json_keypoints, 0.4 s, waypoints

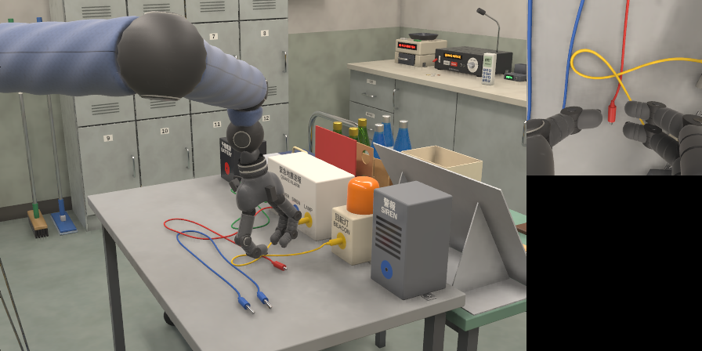R 685 -418 44, 19 -6 -98, 96 24 18, 26, tips 0 -27 159, 15 22 160, -15 22 160. Camera 86 -1568 620, 43 85 -30, 89 -46 -2
{"arm": {"points": [661.9, -411.4, 161.4, 663.0, -423.6, 39.8, 707.4, -412.6, 48.0], "thumb": [0.0, -26.6, 158.8], "index": [15.2, 22.1, 160.4], "middle": [-15.2, 22.3, 160.4]}}

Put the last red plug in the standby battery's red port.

{"arm": {"points": [661.3, -411.4, 158.3, 667.2, -422.4, 37.6, 702.1, -413.8, 44.0], "thumb": [0.0, -21.4, 157.4], "index": [15.2, 18.0, 159.0], "middle": [-15.2, 18.2, 158.9]}}
